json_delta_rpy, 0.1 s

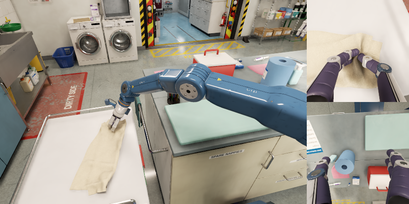R 546 -226 422, 0 0 -100, 0 100 0, 126, tips 0 -75 146, 12 74 147, -12 74 147. L 549 763 54, 5 49 -87, 94 -32 -13, 4, tips 0 8 146, 12 -5 147, -12 -21 146. Camera -136 678 676, 79 -15 -59, -21 -98 -3

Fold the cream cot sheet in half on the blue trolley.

{"left": {"grip": 0.00}}
